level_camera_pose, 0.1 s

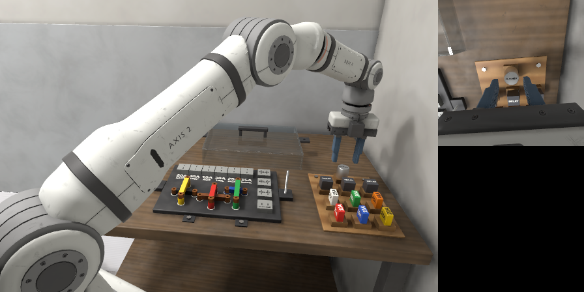R 342 382 737, 0 100 0, 99 0 -11, 44. Base. Camera 458, 0 43 90, 100 -1 0
R586595434500600500599500489044 B500500500

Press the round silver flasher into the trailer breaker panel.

R586598434500600500599500489044
